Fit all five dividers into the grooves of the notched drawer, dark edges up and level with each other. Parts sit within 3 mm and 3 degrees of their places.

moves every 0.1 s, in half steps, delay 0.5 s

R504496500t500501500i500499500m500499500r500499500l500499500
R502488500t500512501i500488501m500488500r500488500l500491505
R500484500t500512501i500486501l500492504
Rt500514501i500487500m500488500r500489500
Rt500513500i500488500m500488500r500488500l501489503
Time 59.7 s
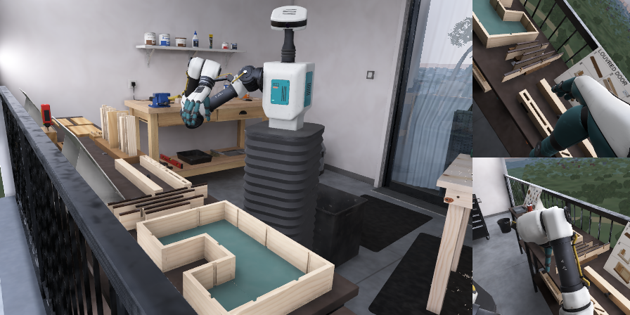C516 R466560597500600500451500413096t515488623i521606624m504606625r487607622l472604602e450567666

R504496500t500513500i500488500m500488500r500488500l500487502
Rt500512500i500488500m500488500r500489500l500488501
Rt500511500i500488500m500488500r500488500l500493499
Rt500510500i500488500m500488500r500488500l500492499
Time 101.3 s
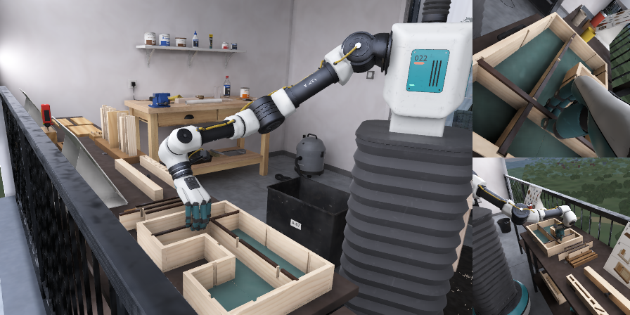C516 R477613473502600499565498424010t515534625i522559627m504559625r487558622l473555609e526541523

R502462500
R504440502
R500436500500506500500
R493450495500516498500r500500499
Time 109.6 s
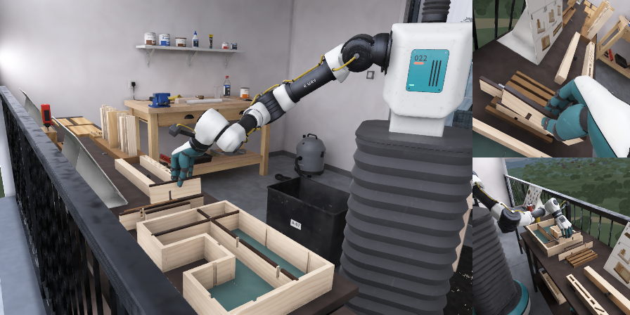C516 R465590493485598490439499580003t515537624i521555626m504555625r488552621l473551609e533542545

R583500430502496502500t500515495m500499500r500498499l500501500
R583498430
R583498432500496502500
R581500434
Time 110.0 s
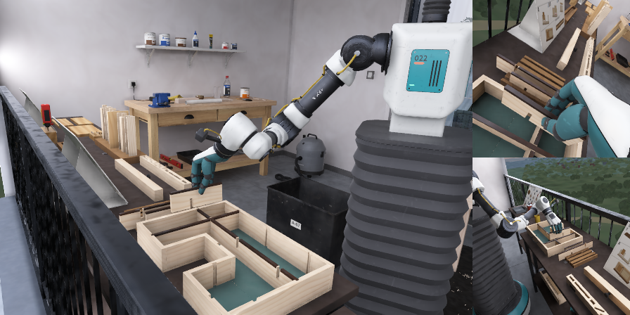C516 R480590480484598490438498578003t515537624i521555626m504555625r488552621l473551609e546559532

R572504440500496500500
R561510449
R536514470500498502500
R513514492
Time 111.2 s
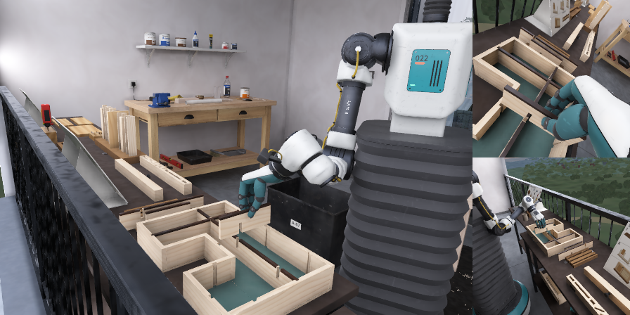C516 R510594456483598490434496575003t515537624i521556626m504555625r487553621l473552609e580573502

hold
hold
hold
R504500499501500504500
R504502499505500507500
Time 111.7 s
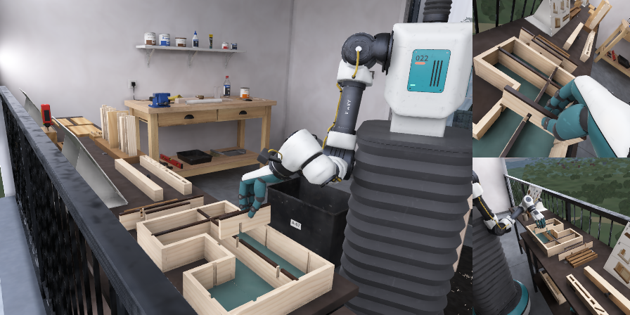C516 R510594455483598490434496575003t515537624i521556626m504555625r487553621l473553609e580573502

R504508499503500504500
R502510500
R502512500
R502512500
R502512500
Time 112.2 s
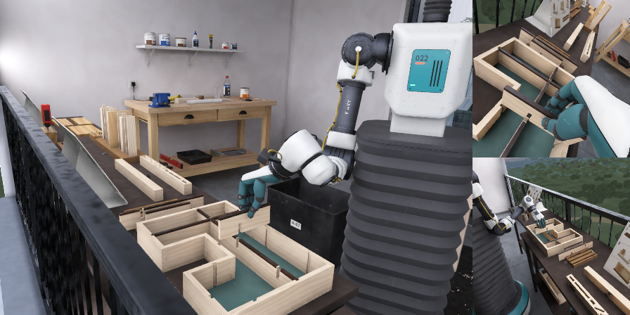C516 R510595455481598492434493575003t515537624i521556626m504555625r487553621l472553609e581573502

R502510500i500491497r501496498
R502506500
hold
hold
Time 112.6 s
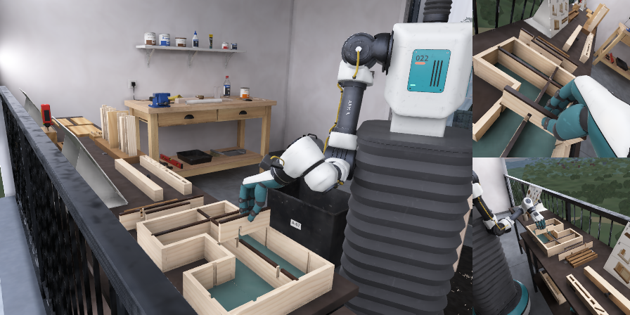C516 R510597455480598492435493575003t515537624i521556626m504555625r487553621l472553609e582573503

R502496498
hold
R502500498500500502500
R502504500500498504500
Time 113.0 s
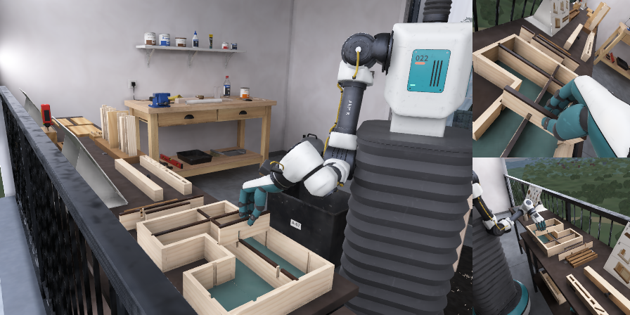C516 R510600455480598492434493575003t515537624i522556626m504555625r488552621l472553609e582573503

R502508500
R502512500
R504518500
R504522500
R502524500
R502526498
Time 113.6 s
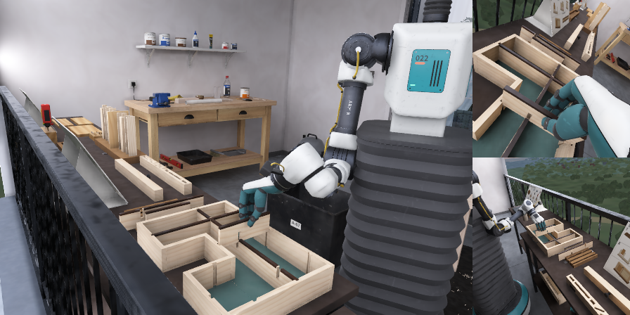C516 R510601455479597492434492575003t515537624i522556626m504555625r488552621l472553609e583574504

R502526498
R502522500
R500518500498500500500
R502512500
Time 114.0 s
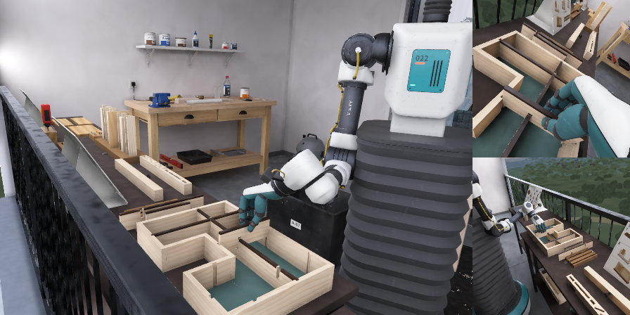C516 R510605455479597492434492575003t515537624i522556626m504555625r488552621l472553609e584574505

R502506498
R502500498
Rt498513496r500497499
hold
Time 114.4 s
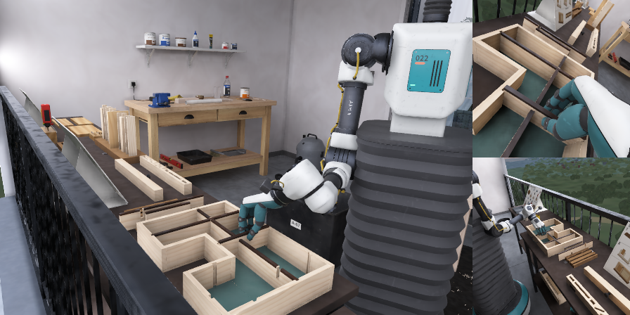C516 R510611455479597492434492575003t515537624i522556626m504555625r488552621l472553609e584574505

Rt499510497i499493498r500498499
Rt500503499i500498499m500499500r500499499
Rt500499500i500501500m500501500r500501500l500501500
Rt500497500i500503500m500503500r500503500l500504500
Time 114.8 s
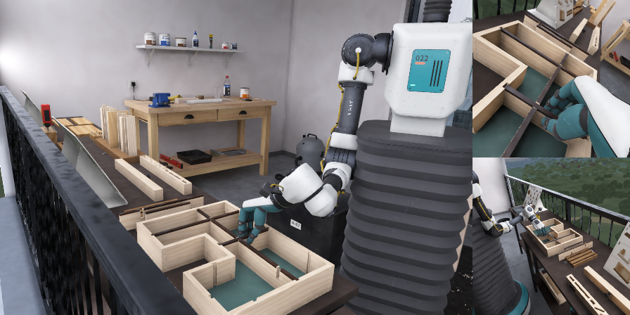C516 R510613455479597491434492575005t515536624i522557626m504555625r487553621l472553609e584574505

Rt500495500i500505500m500506500r500505500l500506500
Rt500494499i500507499m500506500r500509500l499507500
Rt500497500i500504499l500508500
hold
R502494500
R502488500
R502476500
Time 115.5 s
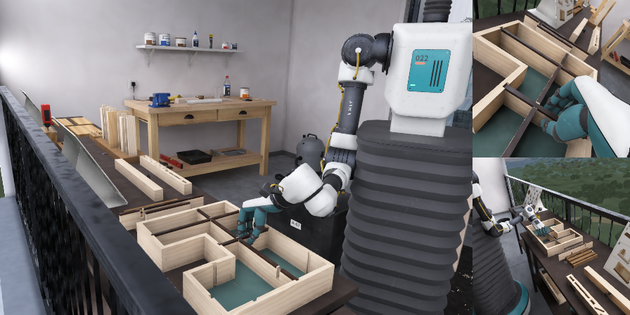C516 R510613455479597491434492575014t515532624i522561626m504561625r487559621l472559609e584574505

R502456500
R496440501
R474444517502502498500
R447458534502504496500
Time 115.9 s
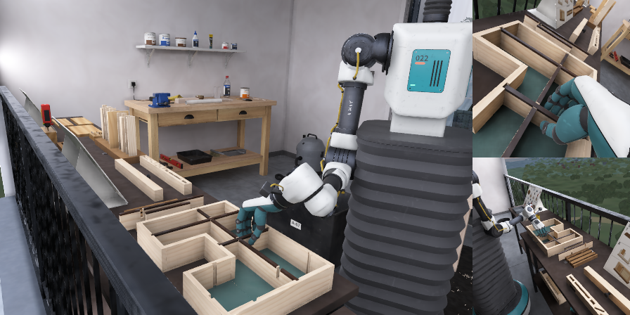C516 R510612455479597491434493575017t515531625i522563625m504562625r487563621l473565609e584574505

R428476547501504494500
R419488554501504494500
R416494558503504494500
R416494558503504494500
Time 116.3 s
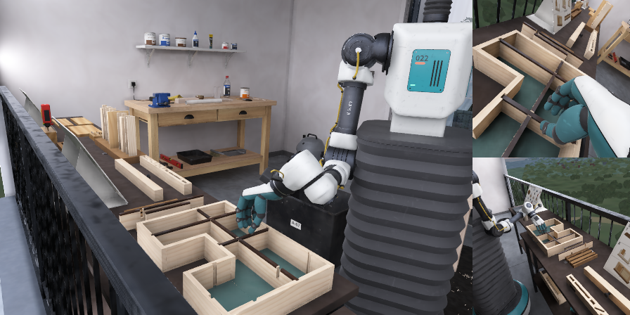C516 R508602457479597492434492575017t515531625i522563625m504562625r487563621l473565609e581574505

R418494556501504494500
R418494556501504494500
R416494556503504494500
R416494556503504494500
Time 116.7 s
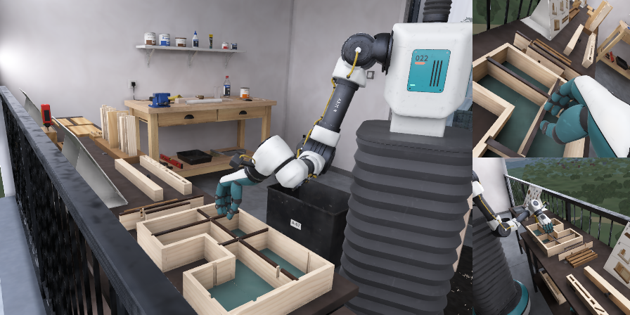C516 R488599469484599494436495577017t515531625i522563625m504562625r487563621l473565609e562569515

R416494556501504494500
R416492556501504494500
R416492556503504494500
R421494555503504494500
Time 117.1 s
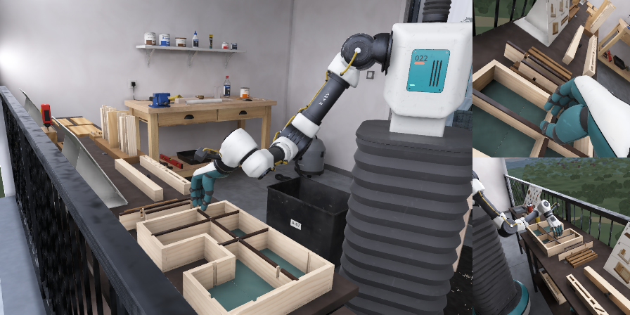C516 R473599480488599495438497579017t515531625i522563625m504562625r487563621l473565609e546560525

R434494546
R451494534500502498500
R475496519
hold
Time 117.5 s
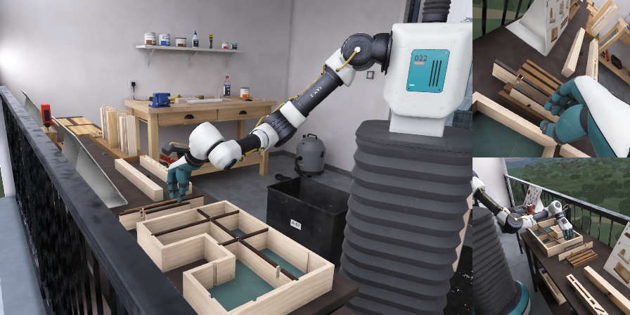C516 R452599494494600496441499581017t515531625i522563625m504562625r487563621l473565609e535551527

hold
hold
R502512500
R500528500
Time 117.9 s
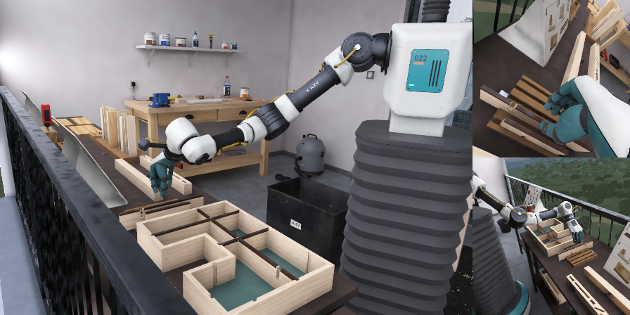C516 R443599500496600496442501581017t515531625i522563625m504562625r487563621l473565609e530546524

R502540500
R502542500
R504538500
R504526499
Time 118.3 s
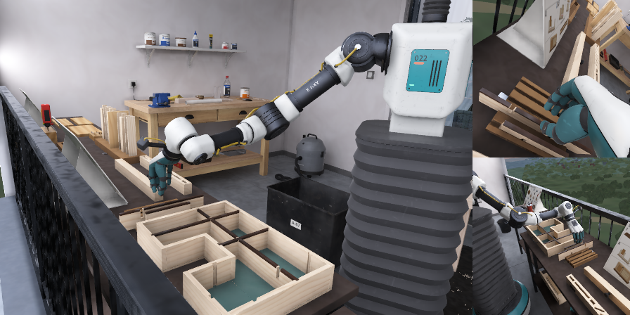C516 R443600500496600497442500581017t515531625i522563625m504562625r487563621l473565609e530547523

R504518500
R502512500
R502506500
hold
